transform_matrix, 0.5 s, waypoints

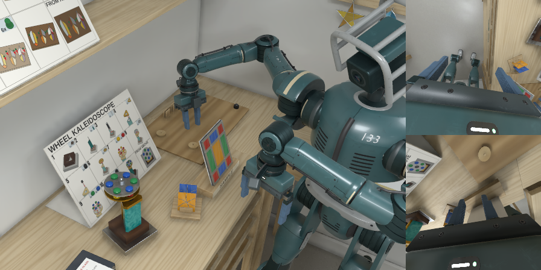R 152 -561 176, 3 22 -98, -100 9 -1, 38. L 415 -31 340, 0 0 -100, 0 -100 0, 110. Base. Camera 1119 415 1145, -58 -55 -60, -72 69 6
right matrix: -0.082 -0.996 0.025 0.152 -0.973 0.086 0.215 -0.561 -0.217 -0.007 -0.976 0.176; gripper: 0.038
left matrix: 1.000 0.000 0.000 0.415 0.000 -1.000 0.000 -0.031 0.000 0.000 -1.000 0.340; gripper: 0.110
base: 0.000 0.000 0.000

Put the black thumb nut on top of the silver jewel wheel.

right matrix: 0.091 -0.996 -0.008 -0.036 -0.988 -0.091 0.123 -0.623 -0.123 -0.003 -0.992 0.125
left matrix: 1.000 0.000 0.000 0.415 0.000 -1.000 0.000 -0.031 0.000 0.000 -1.000 0.339
